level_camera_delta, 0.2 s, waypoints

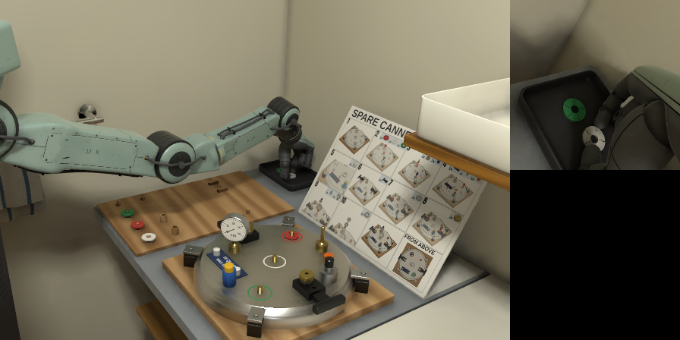R 123 693 1499, 0 100 0, 49 0 87, 13, tips 22 33 129, 24 78 131, 8 54 76, -14 52 67. Base. Camera 696, 1 41 91, 100 -3 0

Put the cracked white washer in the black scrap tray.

R499498500501500499501t500499500i500501500m500500501r500499501 B500500500
